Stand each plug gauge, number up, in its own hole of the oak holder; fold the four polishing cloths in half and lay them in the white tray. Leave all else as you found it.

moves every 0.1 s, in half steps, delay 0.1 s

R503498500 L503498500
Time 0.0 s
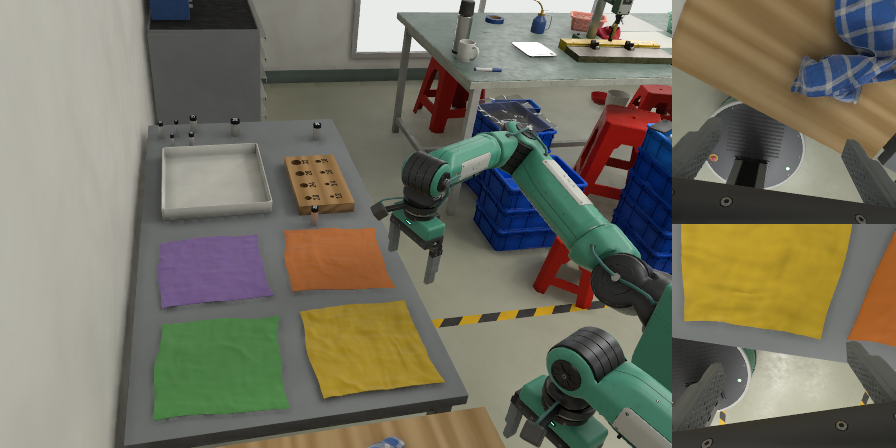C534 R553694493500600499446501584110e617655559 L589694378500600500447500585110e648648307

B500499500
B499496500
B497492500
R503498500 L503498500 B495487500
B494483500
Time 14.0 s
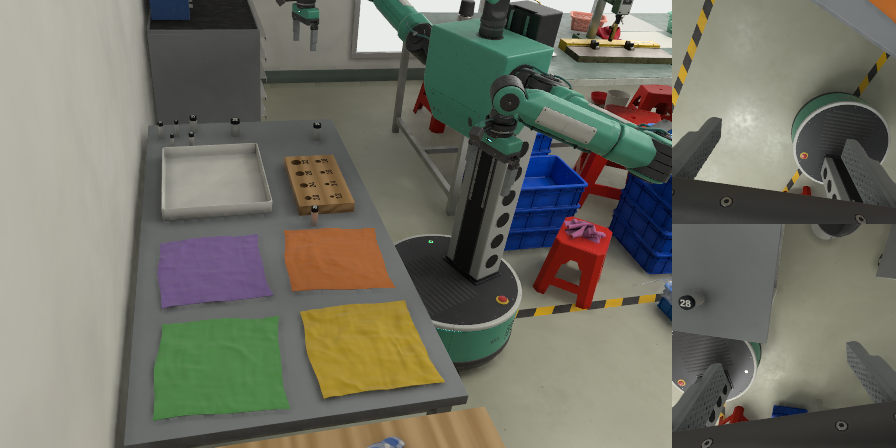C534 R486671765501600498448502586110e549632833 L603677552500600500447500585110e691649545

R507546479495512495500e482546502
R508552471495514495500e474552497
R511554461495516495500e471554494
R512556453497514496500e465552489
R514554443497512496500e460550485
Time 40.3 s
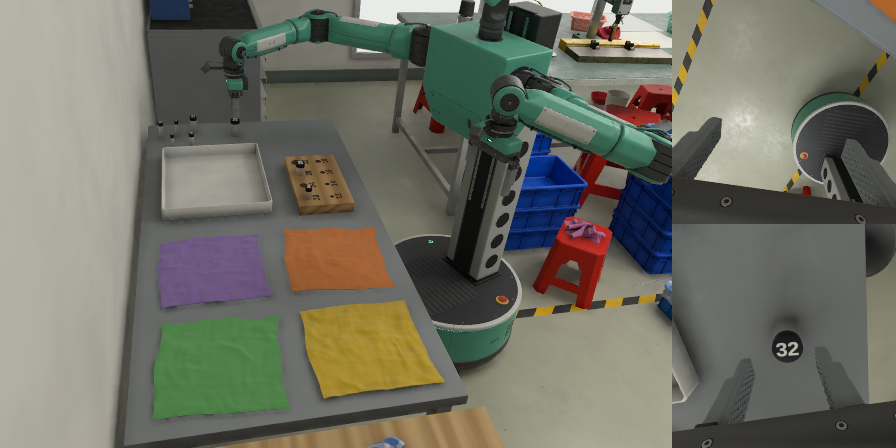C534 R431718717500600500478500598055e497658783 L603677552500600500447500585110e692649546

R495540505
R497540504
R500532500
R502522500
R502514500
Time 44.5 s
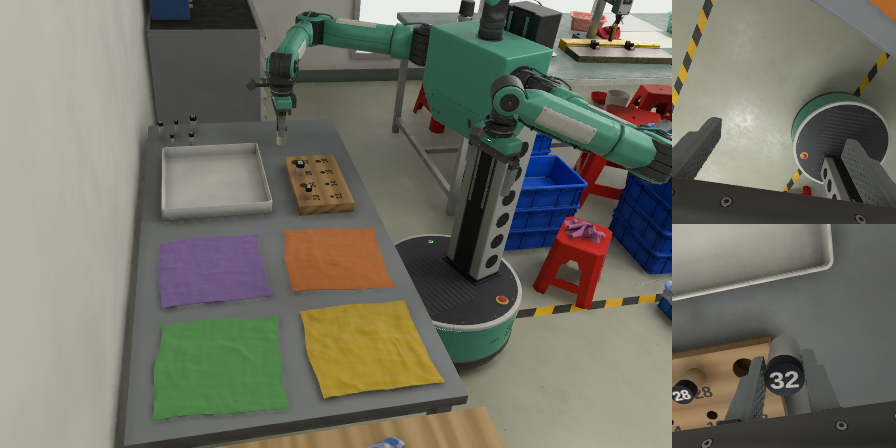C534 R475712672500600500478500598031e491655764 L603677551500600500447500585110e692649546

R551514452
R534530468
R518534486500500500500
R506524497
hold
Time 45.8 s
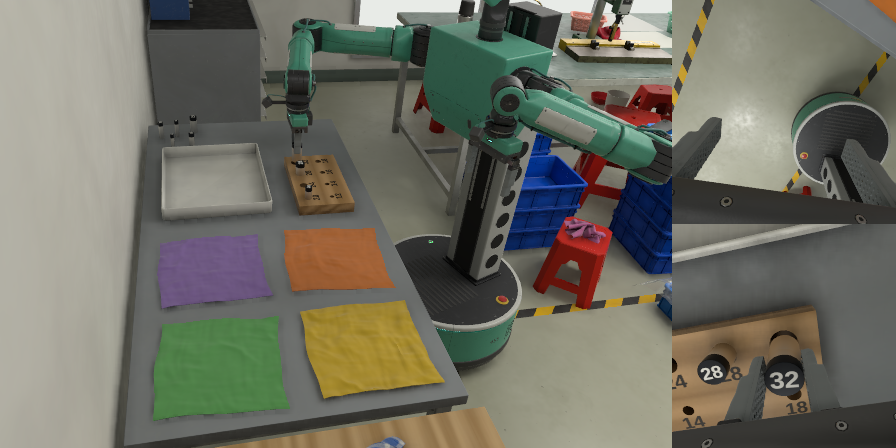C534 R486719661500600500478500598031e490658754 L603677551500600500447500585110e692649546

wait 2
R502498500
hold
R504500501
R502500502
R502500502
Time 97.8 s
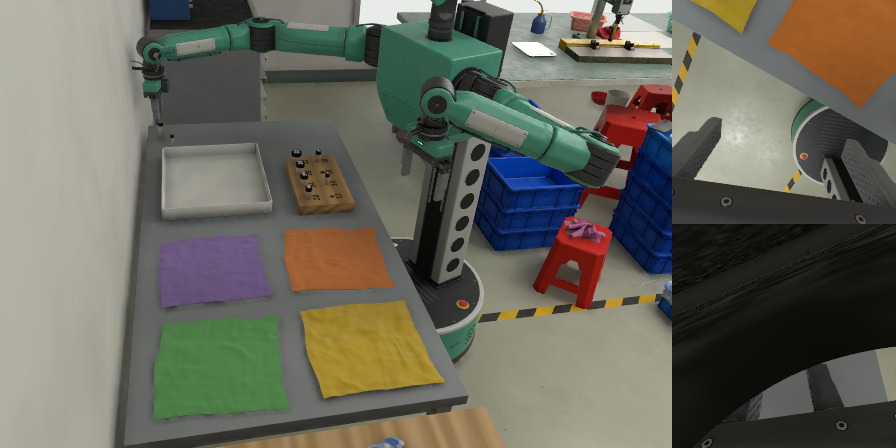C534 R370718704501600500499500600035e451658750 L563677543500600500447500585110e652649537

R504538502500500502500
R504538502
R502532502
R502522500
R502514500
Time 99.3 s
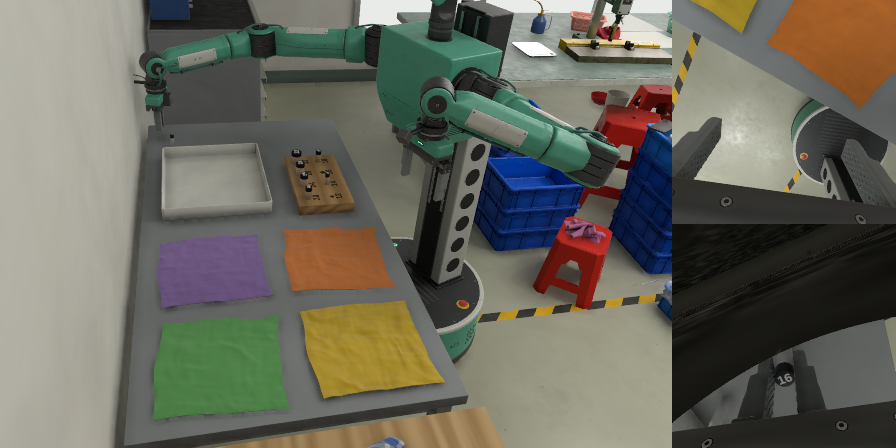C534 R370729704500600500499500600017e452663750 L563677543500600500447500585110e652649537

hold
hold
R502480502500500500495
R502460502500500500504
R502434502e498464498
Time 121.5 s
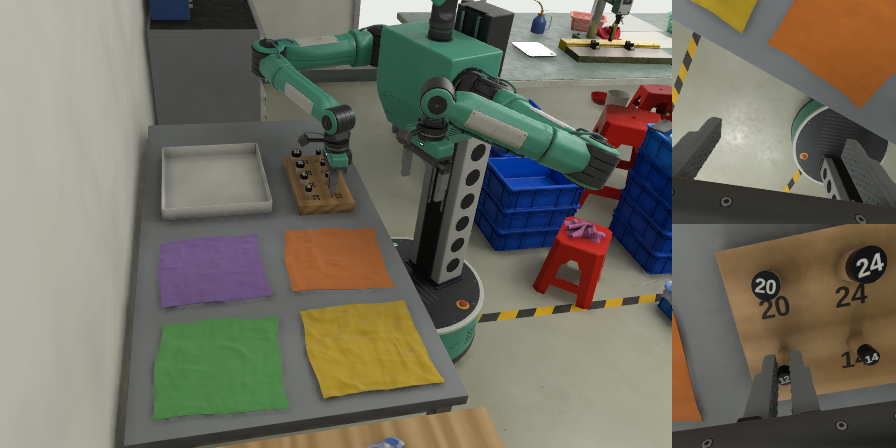C534 R515724613500600500479499598011e462657689 L563677543500600500447500585110e652649537

hold
hold
hold
R504498502500498498519
hold
hold
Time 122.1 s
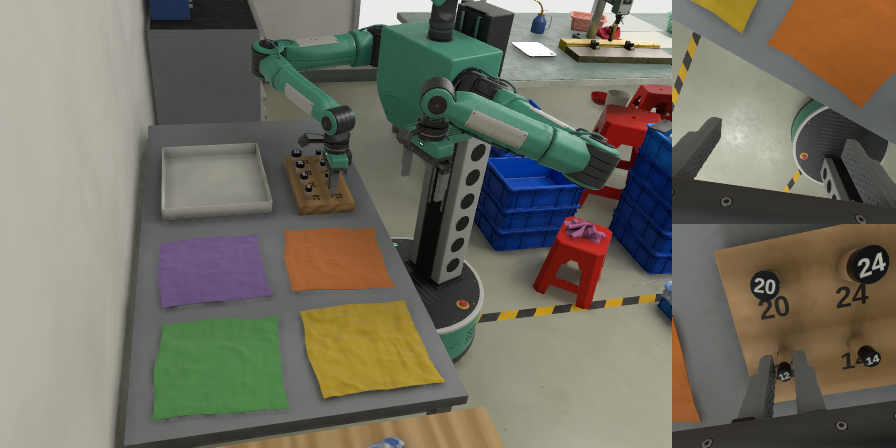C534 R515725613500600501478499598028e462657689 L563677543500600500447500585110e652650537

hold
hold
hold
R500492502
R500482502
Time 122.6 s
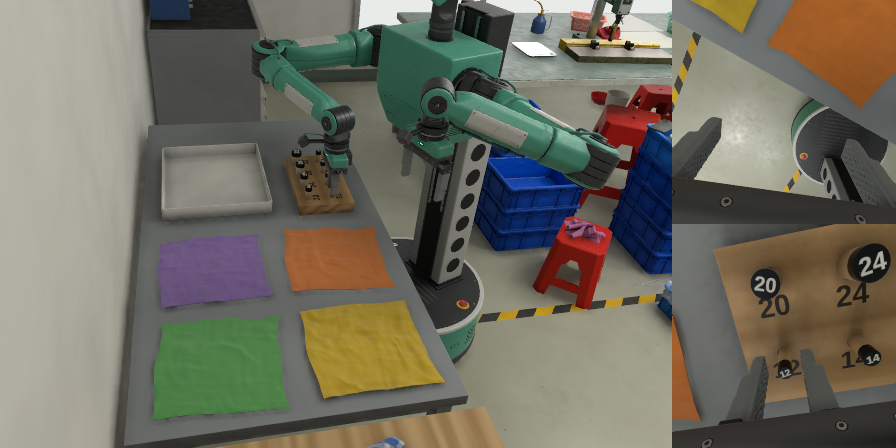C534 R515725613500600501478499598030e462657689 L563677543500600500447500585110e652649537

R500468502
R501454504
R506446503500508500503
R516446502500522500500
R524458501498530502500
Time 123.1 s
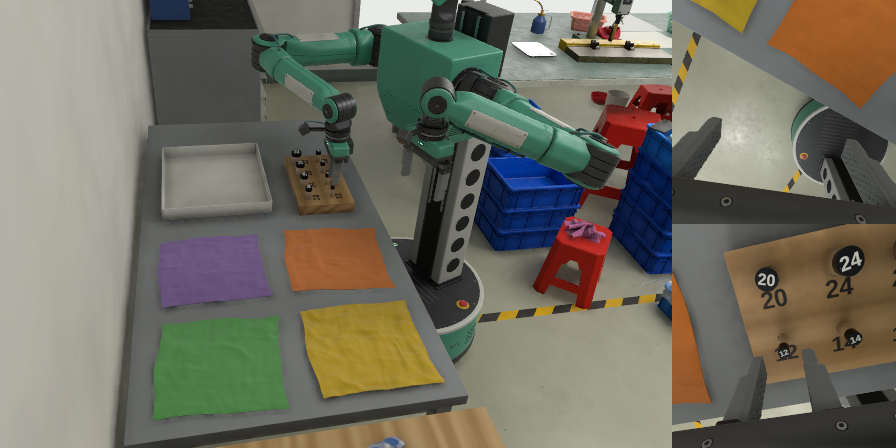C534 R516715613501600501482500598033e462653689 L563677543500600500447500585110e652649537

R528478502498534502500
R528492500500536500504
R526496499500536500500
R526496501498536500503
R528496502498536500500
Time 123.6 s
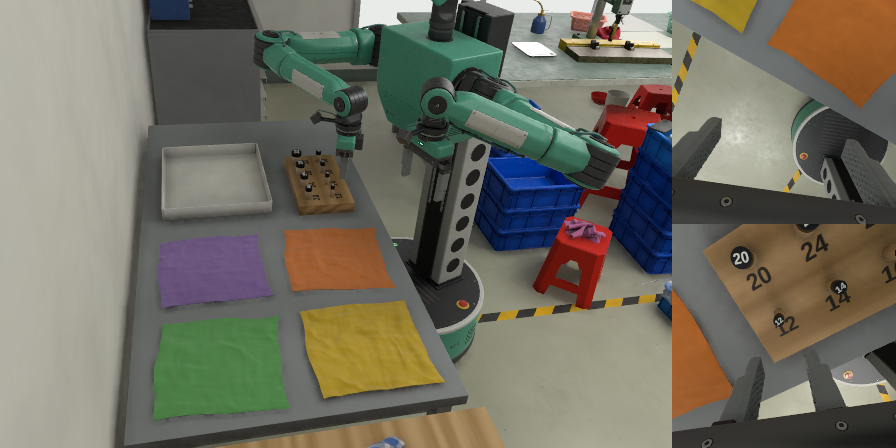C534 R523710612500600500514500599040e465649686 L563677543500600500447500585110e652649537

R528496502500536500500
R528496502500536500500
R526496501498536500505
R526496501498536500500
R528496502500536500500
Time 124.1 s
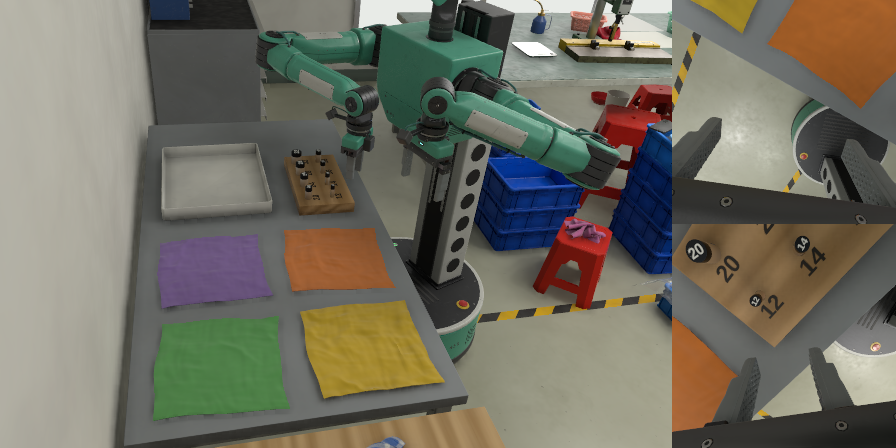C534 R530710612500600500545500589045e467648682 L563677543500600500447500585110e652649537

R528496500500536500500
R526496499498536500505
R526496501498536500500
R528496502498536500500
R528496502500536500500
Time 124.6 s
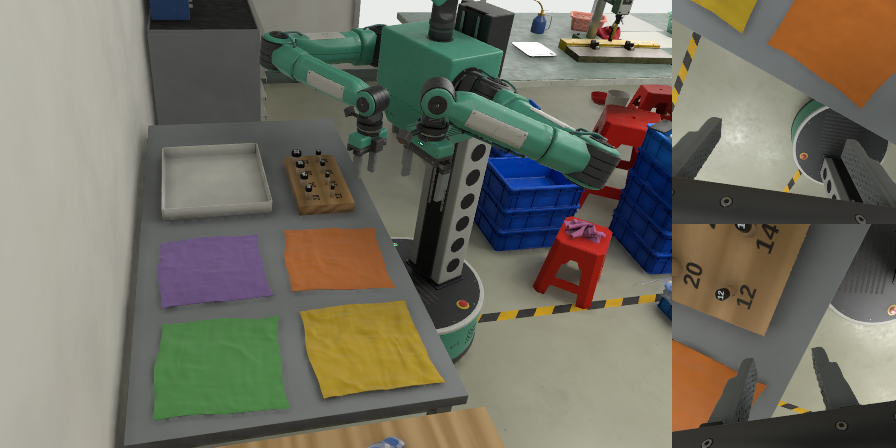C534 R537709612500600500572500569050e470647677 L563677543500600500447500585110e652649537

R526496501500534500504
R522496501500528500500
R516496502498522500500
R512498502498516500500
R508498503500508500500
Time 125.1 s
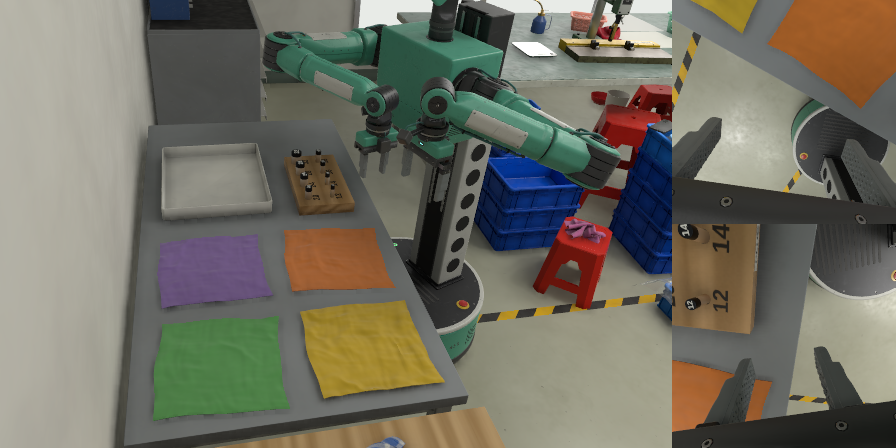C534 R542708611500600499587500548054e473646674 L563677543500600500447500585110e652649537

hold
hold
hold
B502503497
B507511489
B514523478
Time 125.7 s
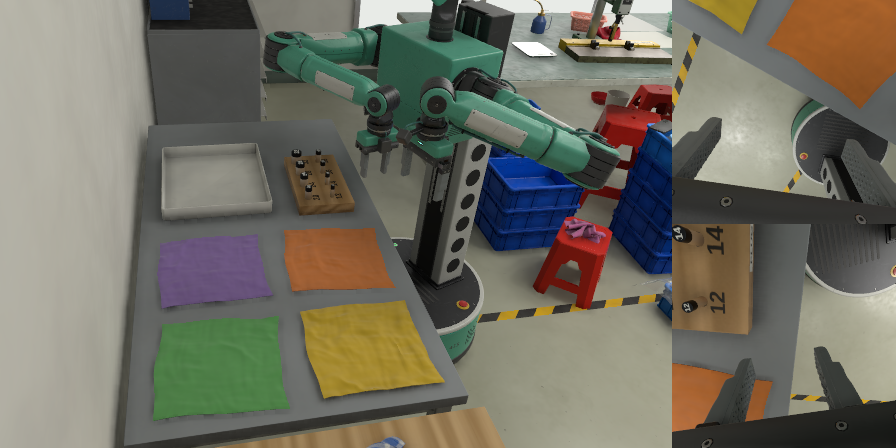C534 R543708611500600500589500546054e474646673 L562676543500600500448500585110e651649536

B521535467
B528544458
R500500498 B532550452
B534553449
B534552449
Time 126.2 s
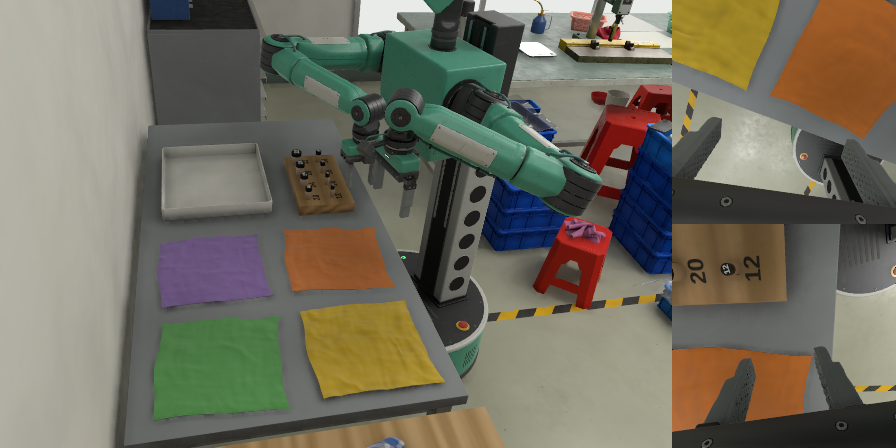C534 R531709594500600500594500533054e472646667 L541677523500600500460500592110e631650509

B532549452
B527543458
B521535467
B515524477
B507511488
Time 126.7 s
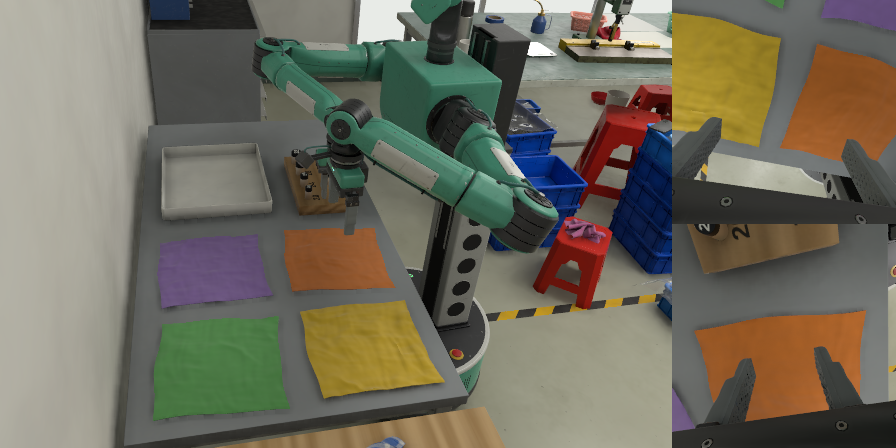C534 R516709579500600500598500519054e468646660 L515677508500600500474500597110e600649478

hold
hold
hold
hold
hold
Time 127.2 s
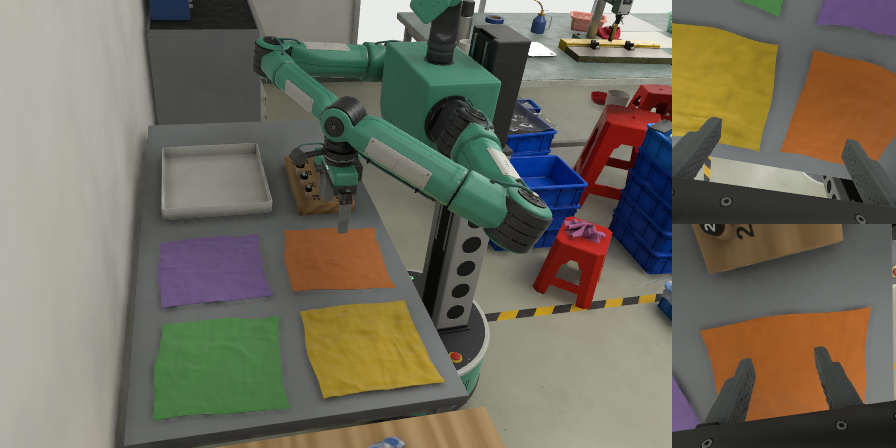C534 R515708579500600500598500517054e467646659 L513676508500600500476500597110e595649475

hold
hold
hold
hold
L500500502500498500500
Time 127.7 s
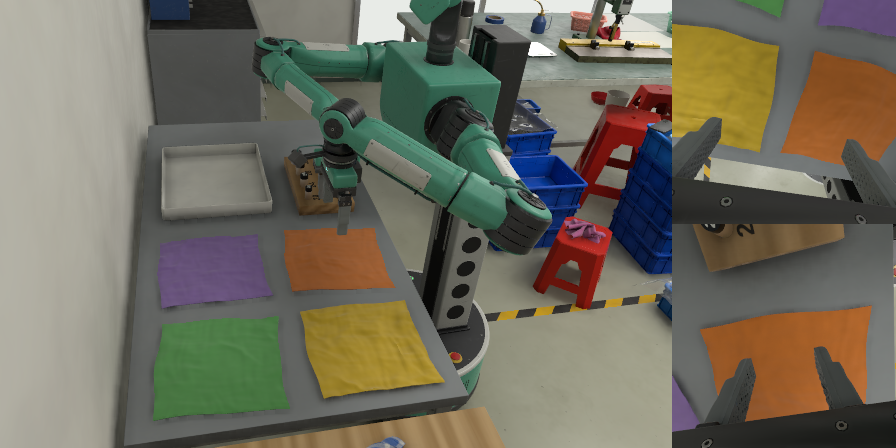C534 R515708579500600500598500517054e467646659 L513677507500600500475500597110e595649474

L500500502500494500500
L503500504500488500500
L503502506500484500500
L501502506500482500500
L501504506500478500500
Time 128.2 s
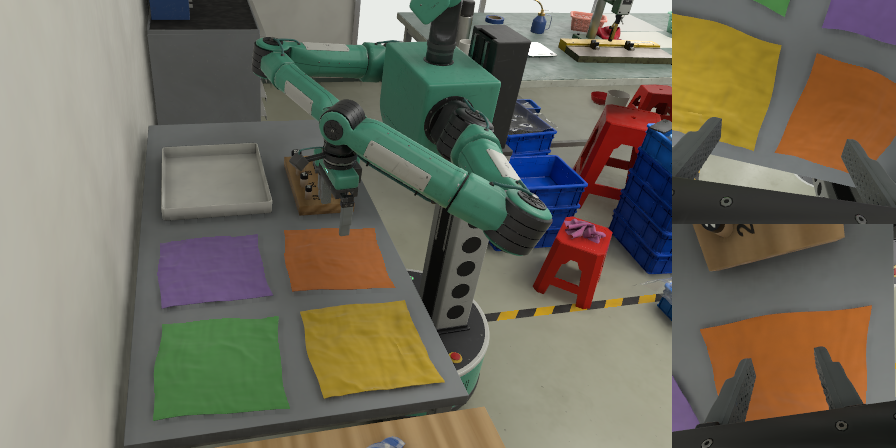C534 R514708579500600500598500517054e467646659 L513678508500600500467500594110e595650474

L501504506498474500500
L503506506498470500500
L501506508500466500500
L501508508500464500500
L502508510500460498500
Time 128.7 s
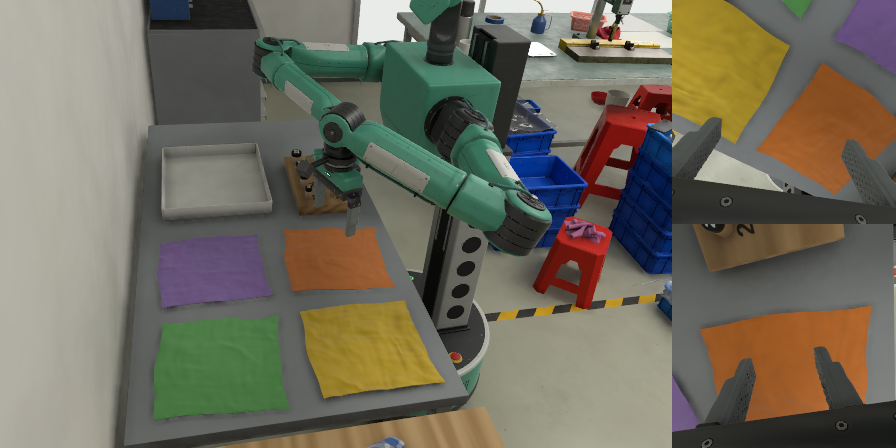C534 R514708579500600500598500517054e467646659 L513679509500600500443500582110e595650474

L504510509500456500500
L502510510500454500500
L502510510500452500500
L502510510500448500500
L504512509498444500500
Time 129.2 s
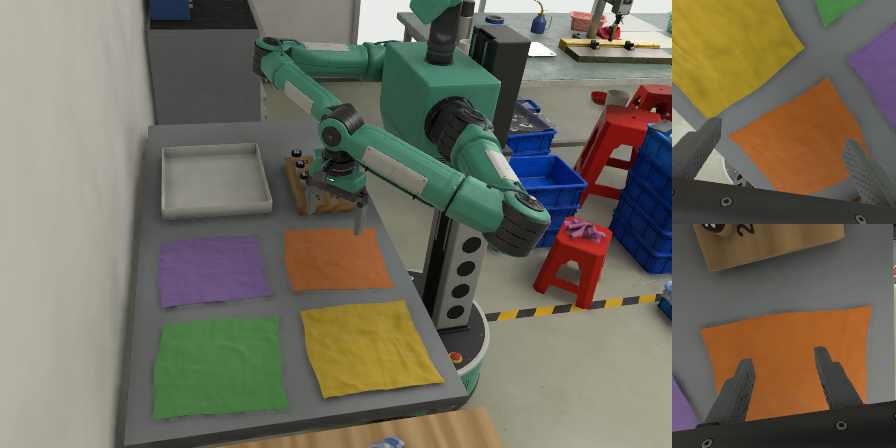C534 R514708579500600500598500517054e467646659 L513683511500600499415501552110e595651474

L504512511498442500500
L504512511500440500500
L502514512500438500500
L503514514500436500500
L504514513498434502500
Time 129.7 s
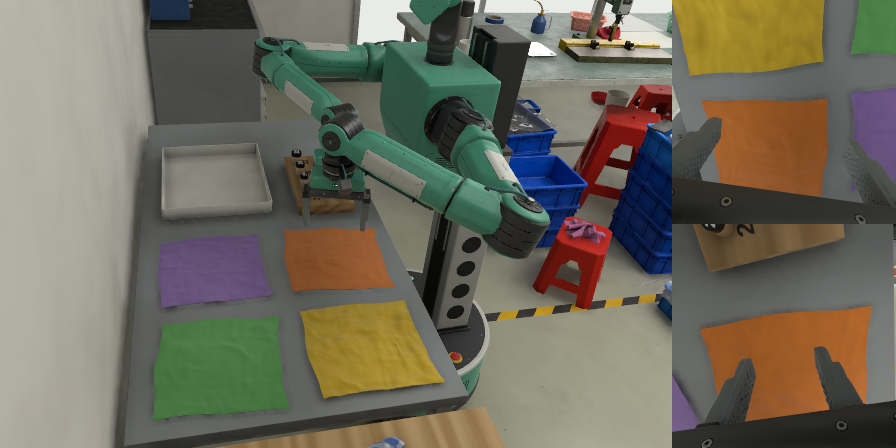C534 R514708579500600500598500517054e467646659 L513687513501600499400501500110e595652474

L504514513498432502500
L504516513500432500500
L504516513500430500500
L504514513500430502500
L505514515500430502500
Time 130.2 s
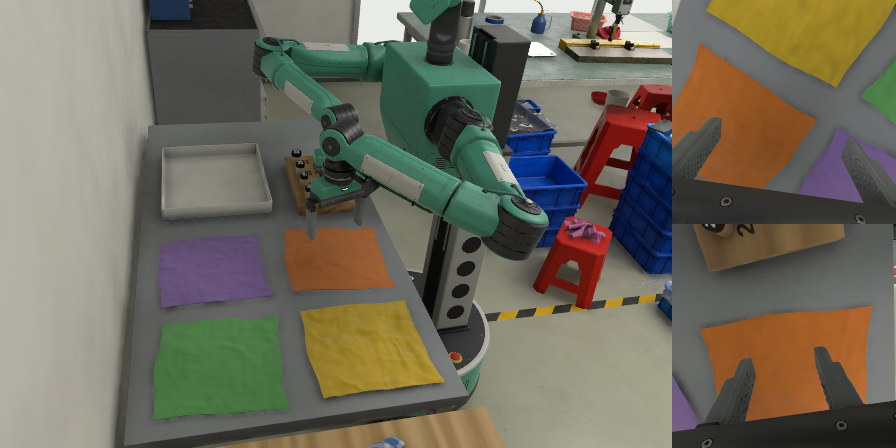C534 R514708579500600500598500517054e467646659 L514691516501600498419499442110e595653474

L507514515500428500500
L507514515500428500500
L505516515498428502500
L504516513498428502500
L507514515500430500500
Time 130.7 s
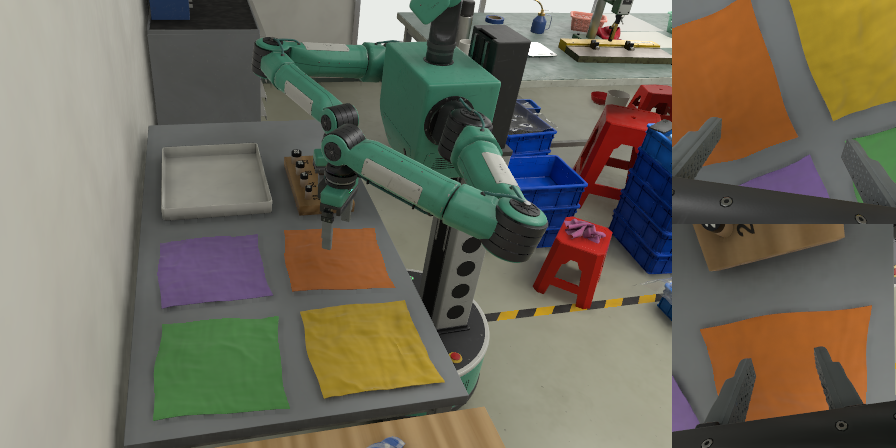C534 R514708579500600500598500517054e467646659 L515696519500600498471498404110e595654474

L507514515500430500500
L507514515500430502500
L507512515500432502500
L509512515500434502500
L506512513500436500500
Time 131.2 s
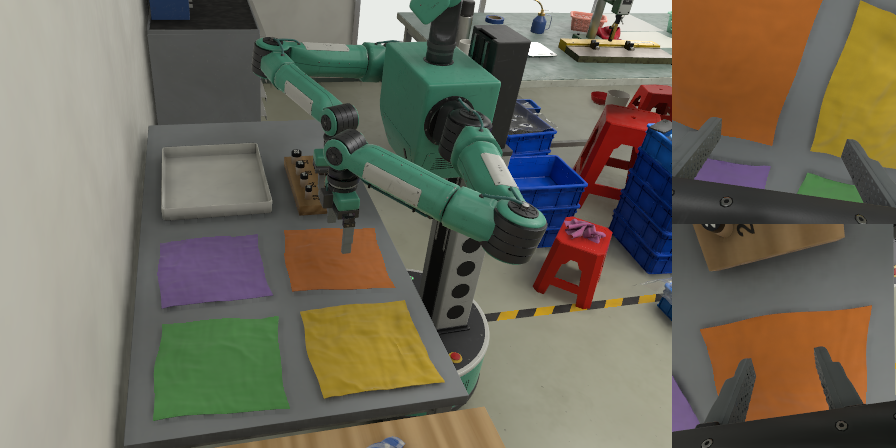C534 R514708579500600500598500517054e467646659 L517700522500600498533498405110e595655474

L506512513500438500500
L507510515500438500500
L507510515500442502500
L506510513500444502500
L506510511500446500500
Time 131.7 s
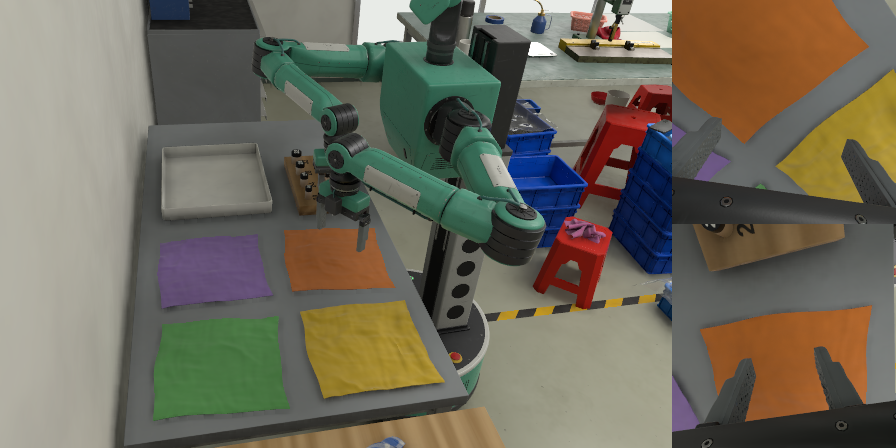C534 R514708579500600500598500517054e467646659 L518704525500600499577499437110e595656474

L506508511502450500500
L506508511502454500500
L508506511500456500500
L506506511500458500500
L506506511500462500500
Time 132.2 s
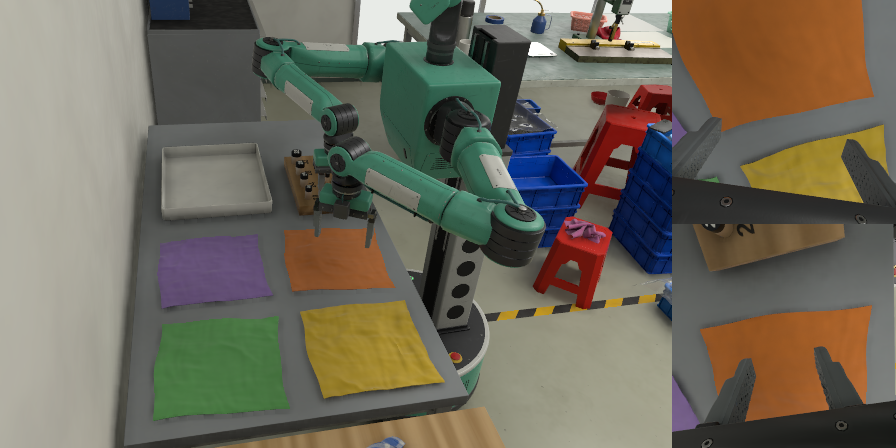C534 R514708579500600500598500517054e467646659 L520706528500600499597499476110e595656474

L506506509500466500500
L505504507500470500500
L503502508500472500500
L503502508500476500500
L503502508500482500500
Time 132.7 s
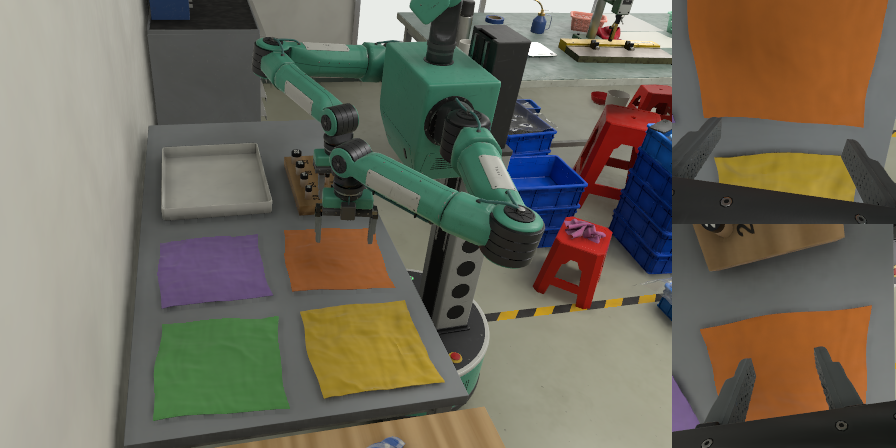C534 R514708579500600500598500517054e467646659 L521708529500600500600500505110e595657474

L503500506500486500500
L503500504500488500500
L503500504500492502500
hold
L503498504500498500500
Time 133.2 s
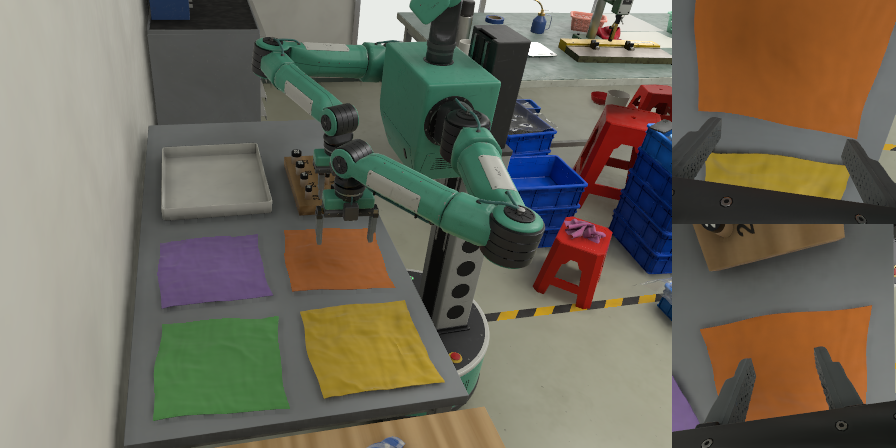C534 R514708579500600500598500517054e467646659 L521709530500600500599500516110e595657474

hold
hold
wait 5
E505500
E526498
E557496
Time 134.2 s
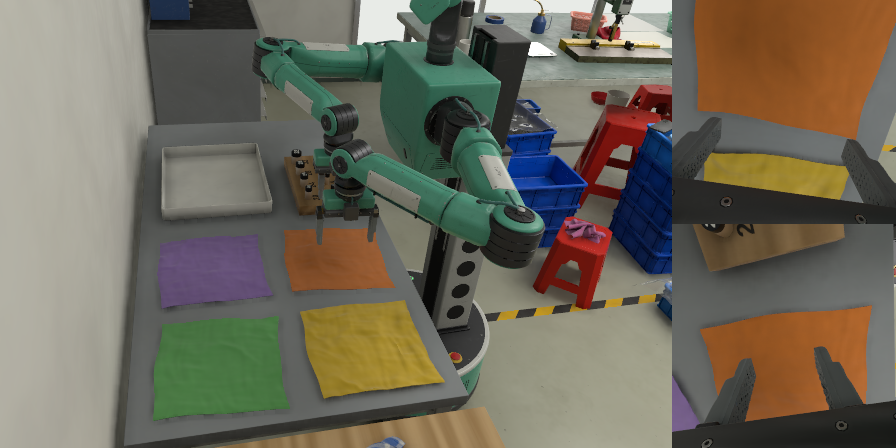C534 R514708579500600500598500517054e467646659 L521709530500600500599500517110e595657474

E585494
E596493
E586494
E557496
hold
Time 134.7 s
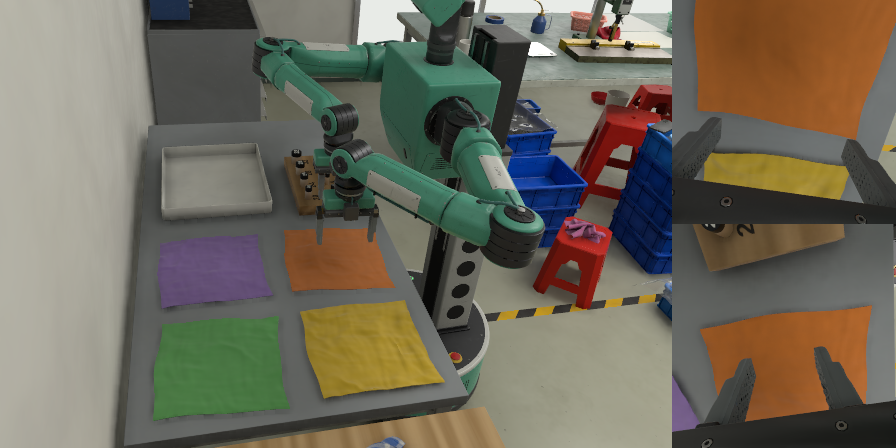C534 R514708579500600500598500517054e467646659 L521709530500600500599500517110e595657474

hold
hold
hold
hold
hold
R502510501 L502508501500500500492
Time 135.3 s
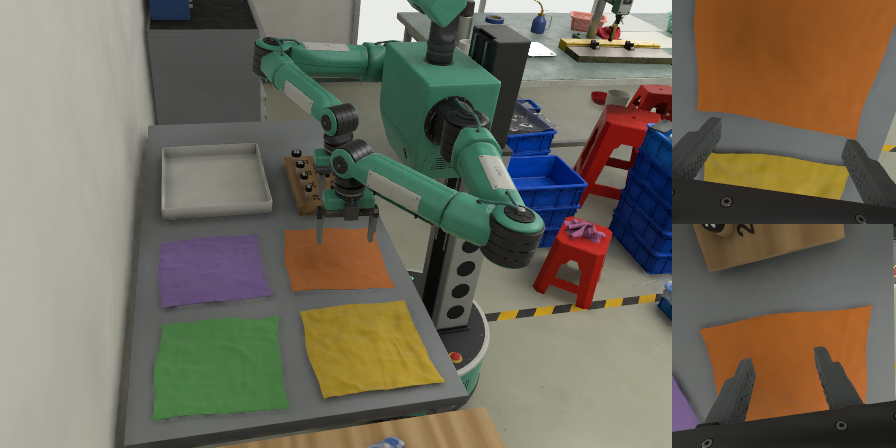C534 R514708579500600500598500517054e467646659 L521709530500600500599500517110e595657474

R502524501 L501522498500502500474
R502540501500502500500 L501542496
R503552499 L502554494500502500483
R504560499500504500500 L502560492
R503560499 L502560492500502500488
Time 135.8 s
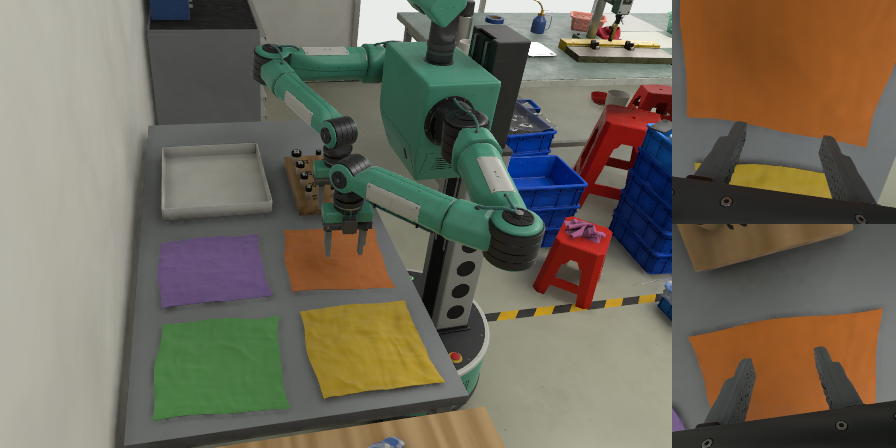C534 R515718578500600500599500516054e467650658 L521718529500600500599499515067e596659474

R503560499 L502560492
R502558501500502500500 L502558494
R502552501 L501552498
R501542503 L501544503
R501530503 L501530503499500502500
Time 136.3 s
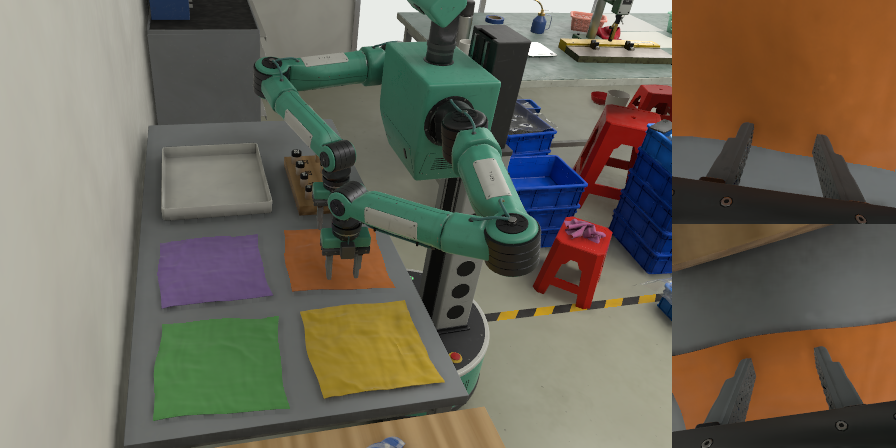C534 R515733578500600501599500514054e468659656 L521734527501600500599499514055e596662474

R501518503 L502518501
L502508501
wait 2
R499500502
R501502503 L501502503
R501504503 L501504503
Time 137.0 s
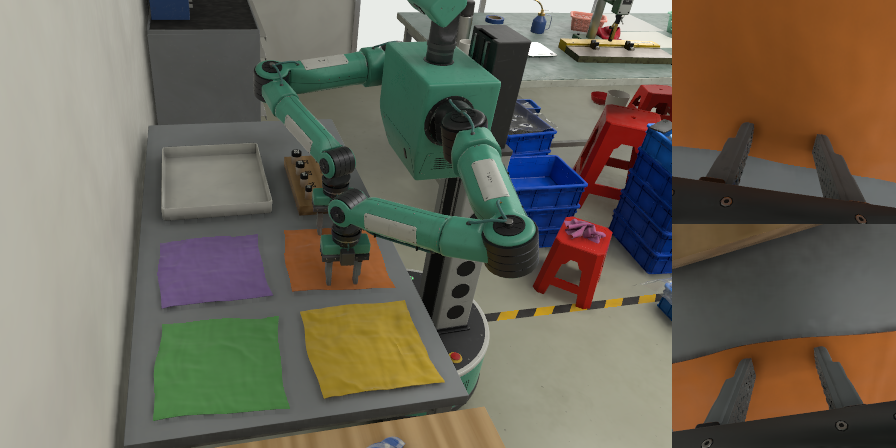C534 R515737578500600500599500514054e468662656 L521738527500600500599500514055e596663474

hold
L501506503
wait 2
R501504503500500500494 L501504503500500500493
R501504503500500500490 L501504503500500500490
R499504502499500502492 L500504500502500501493
hold
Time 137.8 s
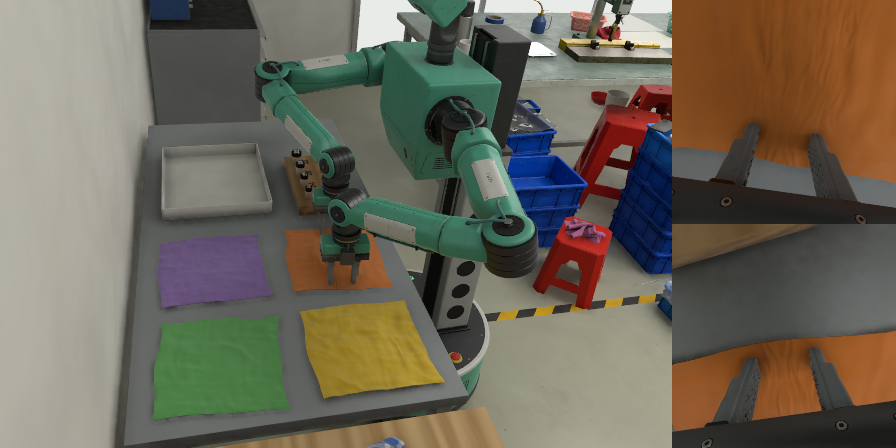C534 R515737578501600500599499514041e468662656 L522738527500600500599500514042e595663474

L502504501500500500500
R497504501500500500493 L502504501500500500492
hold
R497504501499500502500
R499504502499500502493 L499504502500500500493
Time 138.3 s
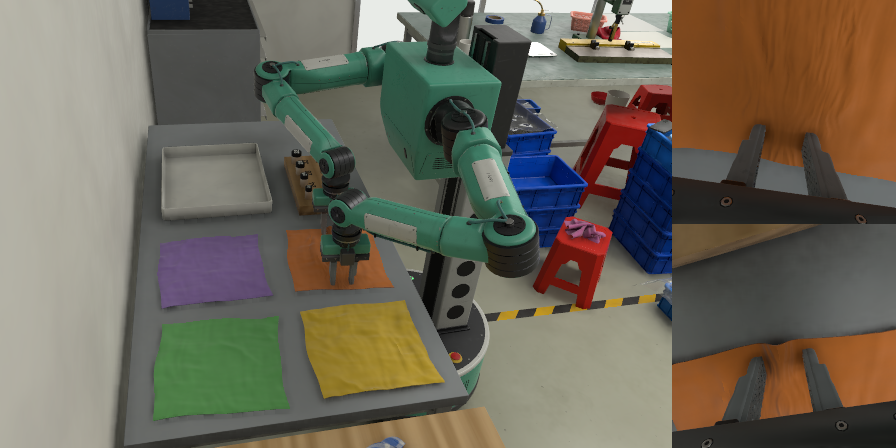C534 R515737578501600500599499514034e468662656 L522738527500600500599500514035e596663474

hold
L499504502500500500497
hold
R499504502499500502492 L502504501500500500494
hold
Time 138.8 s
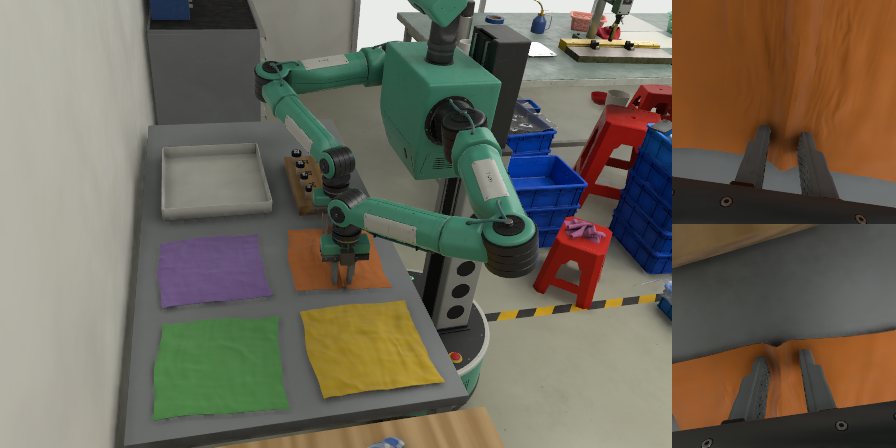C534 R515737578501600500599499515020e468662656 L521738527500600500599500514020e595663474

hold
hold
R497504501500500500493 L501504503500500500493
hold
hold
hold
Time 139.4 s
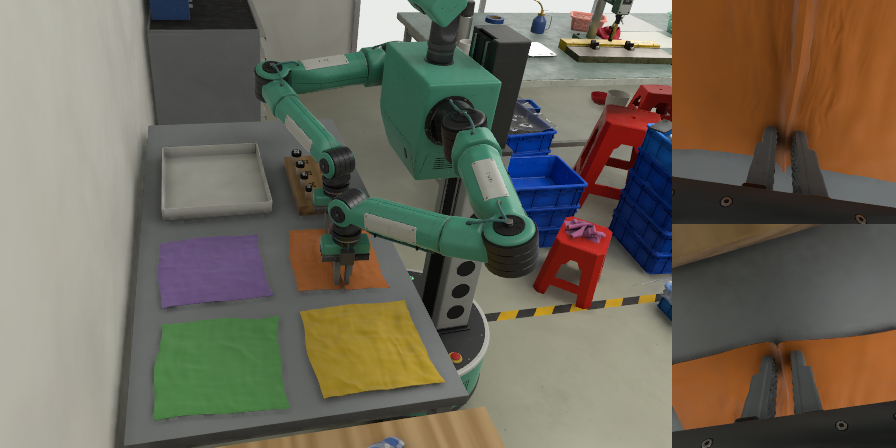C534 R515737578501600500599499515014e468662656 L521738527500600500599500514014e595663474

R499504502499500502495 L502504501500500500494
hold
R499504502499500502497
hold
L501504503500500500495
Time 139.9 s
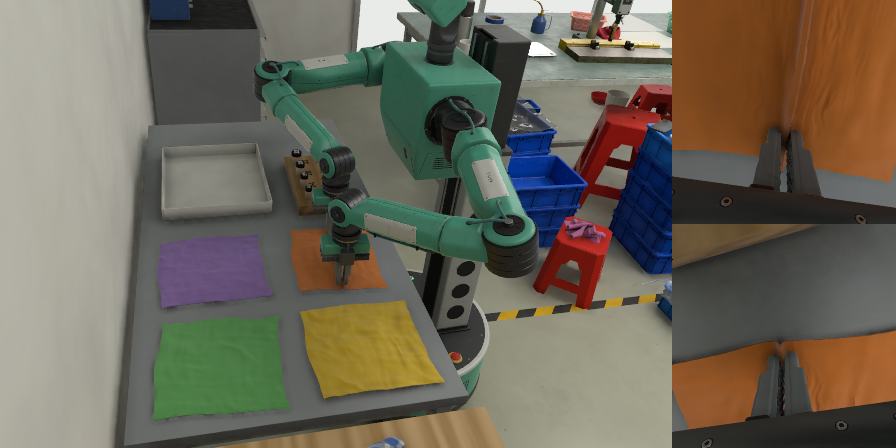C534 R515737578500600500599500515003e468662656 L521738527500600500599500514007e595663474

hold
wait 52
R501496503 L501496503
R501488503 L502488501
R501474503 L502474501
R503464503 L503462503
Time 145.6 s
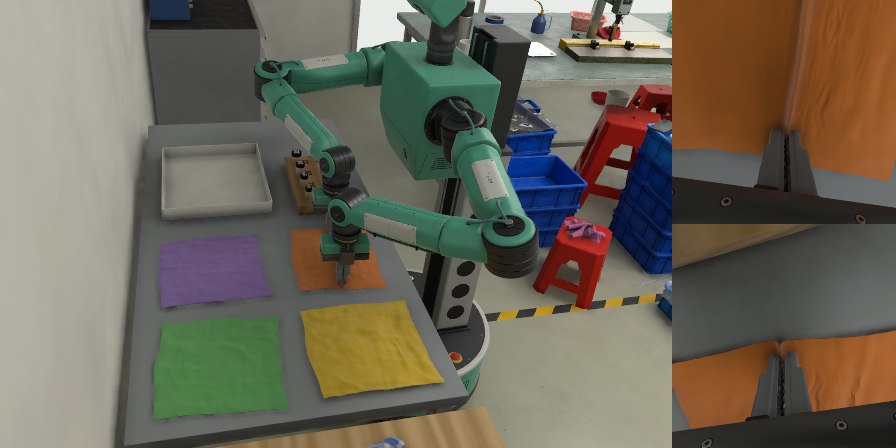C534 R515736578500600500599500515003e468661656 L521737527500600500599500514003e596663474

R503454503 L503452503
R501450503 L501448503
R501448503 L499446502e501484498
R501448503 L501448503
R502446501 L501448503
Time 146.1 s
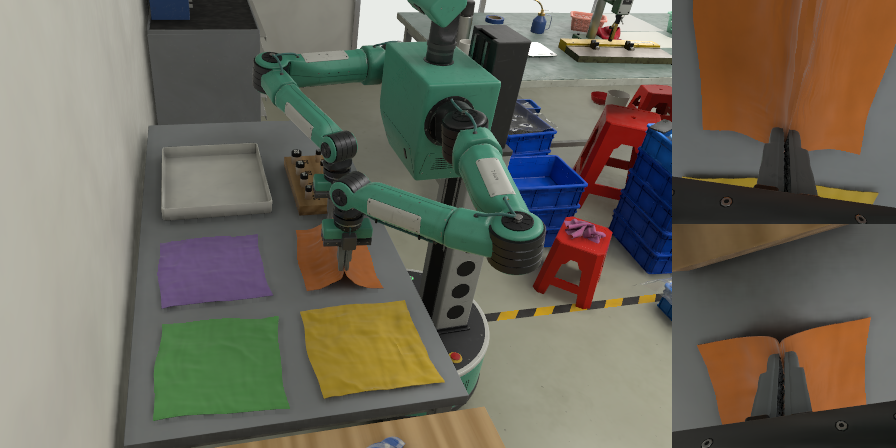C534 R515725578500600500599500515003e467655657 L521725527500600500599500514003e597660474

R501448503 L503448503
R501448503 L502448501
R501448503 L502448501
R501446503 L501446503
R501450503 L501448503
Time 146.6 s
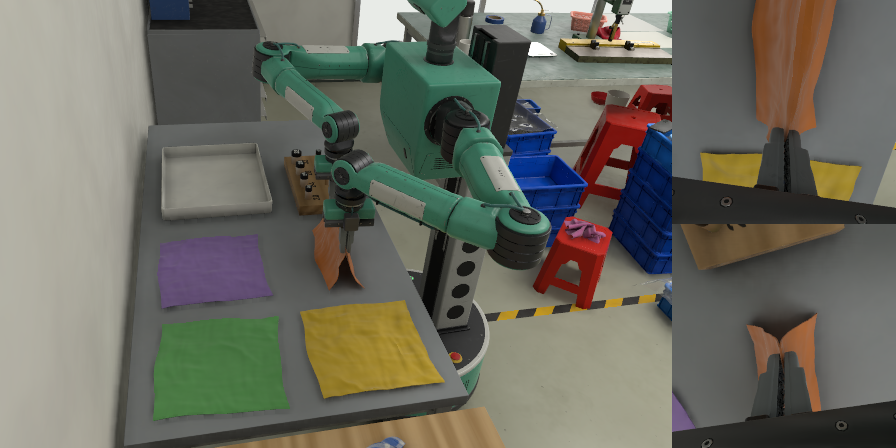C534 R515711578500600500599500515003e468647658 L521712527500600500599500514003e598658474

R501452503 L501452503
R501458503 L501458503
R501464503 L501464503
R501470503 L501470503
R501478503 L501478503
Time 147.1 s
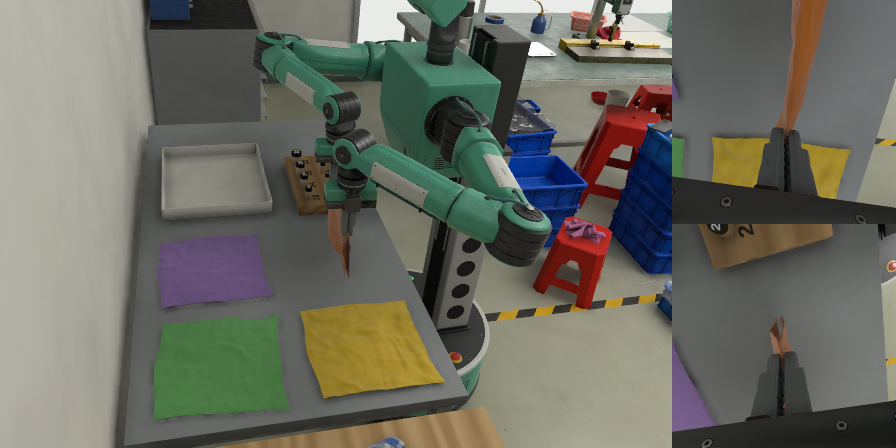C534 R515700578500600500599500515003e468641658 L521700527500600500599500514003e597656474

R501486503 L501484503500502500500
R501492503 L501490503
hold
hold
R501498503
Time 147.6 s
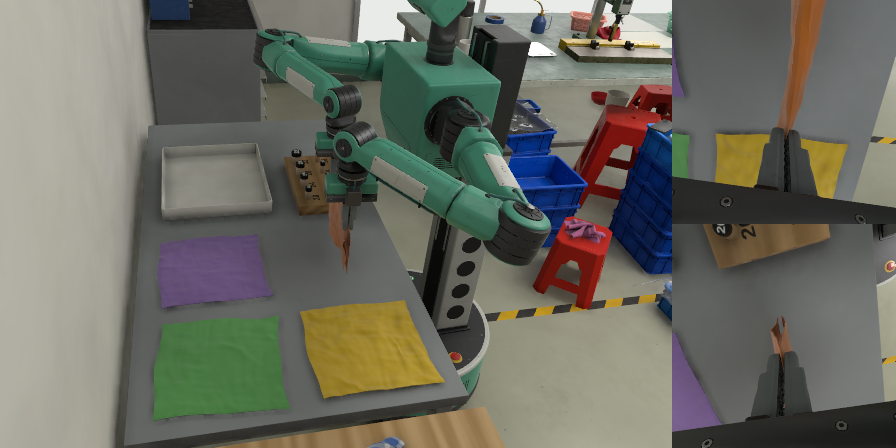C534 R515696578500600500599500515003e468640658 L521697527500600500599500514003e597655474

hold
hold
hold
hold
hold
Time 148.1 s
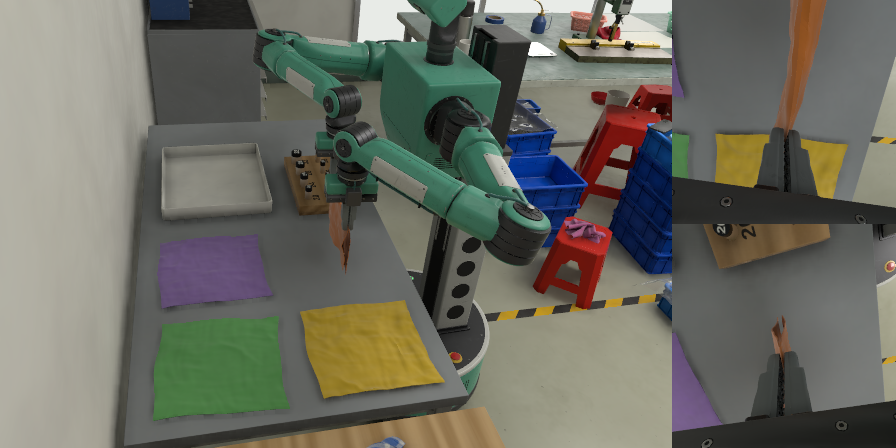C534 R515696578500600500599500515003e468640658 L521697527500600500599500514003e597655474

hold
hold
hold
hold
hold
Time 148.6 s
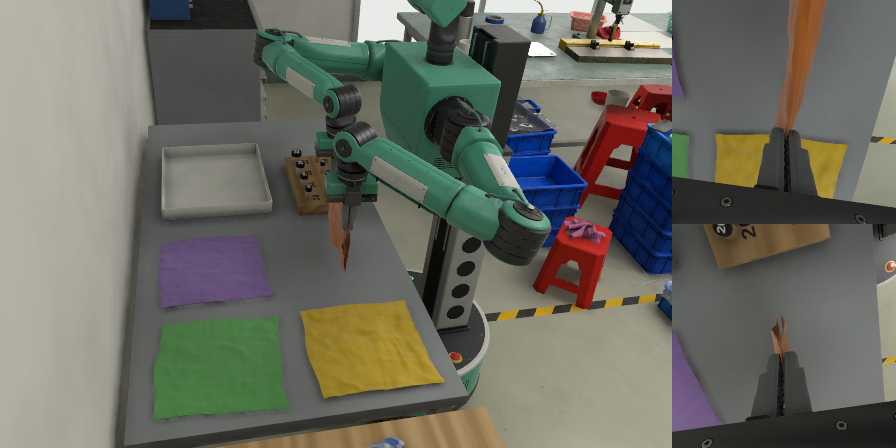C534 R515696578500600500599500515003e468640658 L521697527500600500599500514003e597655474

hold
R490498505 L490498505
R474496509 L477496507
R456496513 L458494512500498500500
R443496516501498503500 L445494516499498502500e439492502
R429494520 L433494521499498504500e427490504
R422492522499498502500 L426492523499498504500e420488508
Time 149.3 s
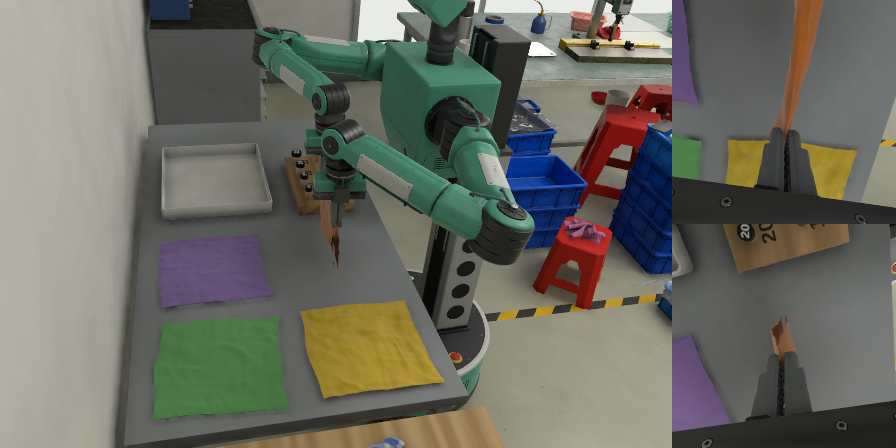C534 R507696580500600500599500515003e466640664 L513696529500600500599500514003e587655474

R418492522499498502500 L422492522499496504500e416492513
R416492522499498504500 L419490523e418498514
R418492522499498504500 L422490522499498504500e424498516
R419492525 L423492524499498504500
R425494537501498504500 L429494538
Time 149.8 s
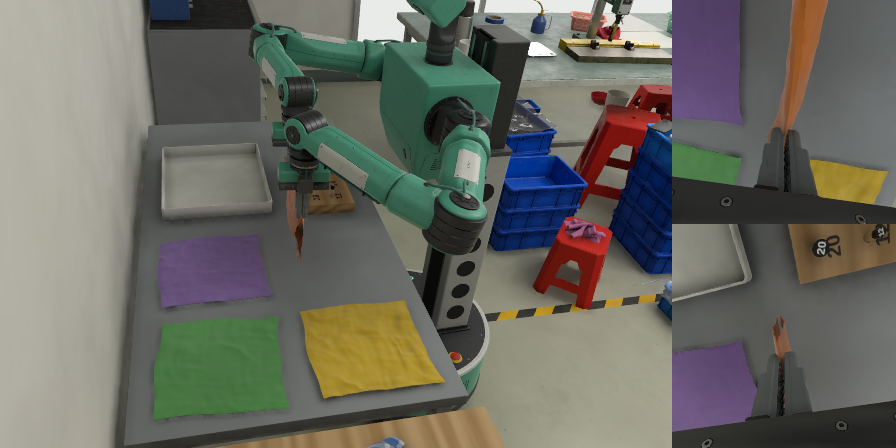C534 R485694585498600499598503517003e463640675 L493695534498600500599502517003e566653477

R432498550501498504500 L435498553499498504500
R436498557499498504500 L438498558499498504500
R437498560 L440498559499498504500
R438498558499498504500 L440498559501498504500
R436498557 L440498559501498504500
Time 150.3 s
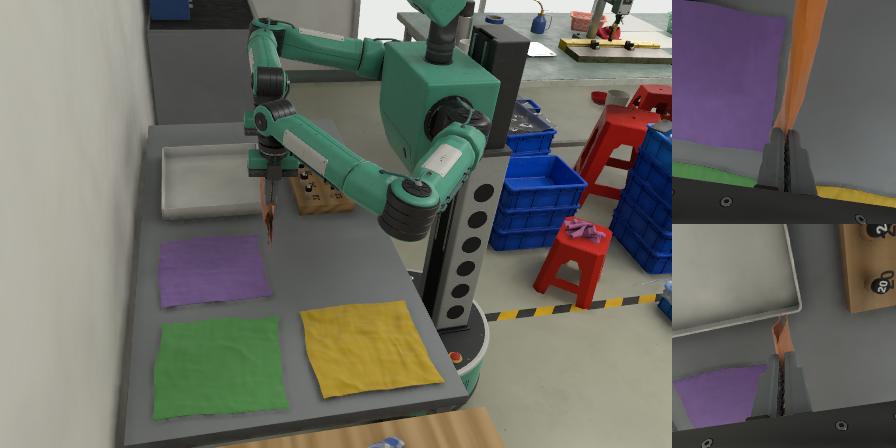C534 R466694597495600499598505519003e461641690 L475695546495600499598505518003e546652485

R436498557501498504500 L440498559e429492547
R436498557 L440498559499498504500
R438498558 L438496558
R438498558499498502500 L438496558499498504500
R436498557499498504500 L438498558499498504500
